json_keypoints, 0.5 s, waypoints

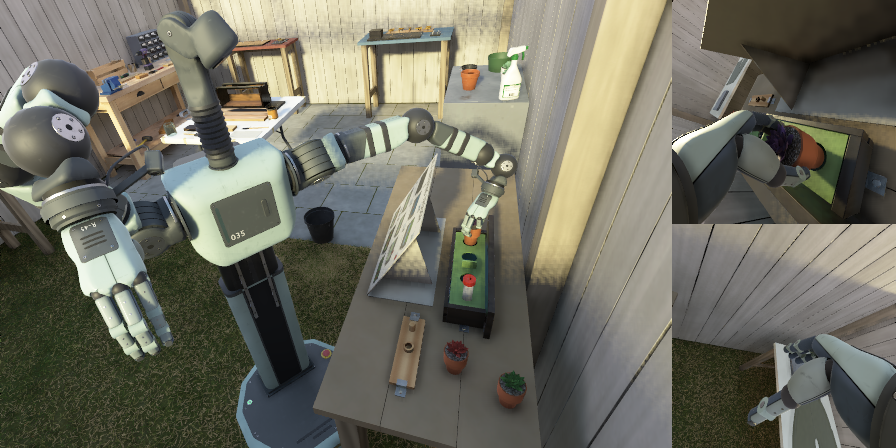R 498 -210 1395, 0 0 -100, 100 0 0, 81, tips 13 -10 103, 18 89 104, 3 90 105, -11 90 102. L 290 607 964, -2 -1 -100, -16 99 0, 47, tips 13 -9 104, 20 -70 106, 5 -68 105, -8 -36 47. Base. Camera 857 -151 1693, -71 37 -60, 53 84 -12
{"right": {"points": [498.4, -209.8, 1515.5, 447.8, -209.9, 1395.6, 548.4, -210.0, 1395.4], "thumb": [12.6, -10.3, 103.3], "index": [17.7, 89.0, 104.3], "middle": [3.3, 89.6, 105.3], "ring": [-10.5, 89.9, 102.2]}, "left": {"points": [292.4, 607.4, 1083.7, 284.4, 639.9, 963.6, 295.2, 573.3, 963.9], "thumb": [13.0, -9.3, 104.5], "index": [20.3, -70.3, 105.5], "middle": [5.2, -68.3, 104.9], "ring": [-8.4, -35.9, 46.7]}, "base": [0.0, 0.0, 0.000]}

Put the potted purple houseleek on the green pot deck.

{"right": {"points": [498.2, -210.2, 1515.5, 447.6, -210.1, 1395.7, 548.2, -210.2, 1395.4], "thumb": [12.5, -10.3, 103.3]}, "left": {"points": [292.3, 608.0, 1054.4, 285.7, 633.2, 934.3, 294.1, 581.2, 934.5], "thumb": [13.8, -21.3, 103.4], "index": [19.8, -64.0, 105.2], "middle": [5.1, -61.8, 103.8]}, "base": [-0.1, 0.0, 0.000]}
